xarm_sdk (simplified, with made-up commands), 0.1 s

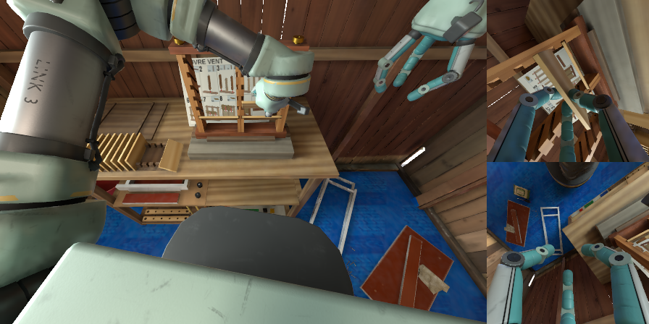R 486 -262 385, 0 0 -100, 82 58 0, 49, tips 0 -33 147, 28 16 147, -28 16 147. L 570 13 267, 71 13 -69, -68 -12 -72, 12, tips 0 9 147, 13 -10 147, -13 -9 147. Base. Camera 99 9 562, 60 10 -80, 16 -99 0
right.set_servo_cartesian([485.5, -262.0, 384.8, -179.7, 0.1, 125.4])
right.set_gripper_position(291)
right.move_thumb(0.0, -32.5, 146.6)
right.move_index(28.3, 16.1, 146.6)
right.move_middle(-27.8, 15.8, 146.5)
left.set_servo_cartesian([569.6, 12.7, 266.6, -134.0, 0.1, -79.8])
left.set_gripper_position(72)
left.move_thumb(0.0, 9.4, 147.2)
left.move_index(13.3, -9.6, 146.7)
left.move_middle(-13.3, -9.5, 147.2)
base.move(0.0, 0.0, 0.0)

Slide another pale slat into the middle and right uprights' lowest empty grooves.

right.set_servo_cartesian([485.9, -260.2, 385.0, -179.7, 0.2, 125.4])
right.move_thumb(0.0, -33.1, 146.7)
right.move_index(28.6, 15.4, 146.5)
right.move_middle(-28.3, 15.3, 146.5)
left.set_servo_cartesian([574.0, 11.4, 263.7, -133.6, 0.1, -80.1])
left.set_gripper_position(0)
left.move_thumb(0.0, -2.9, 140.6)
left.move_index(10.4, -1.1, 143.9)
left.move_middle(-10.6, -0.9, 144.7)
base.move(-0.2, 0.0, 0.0)
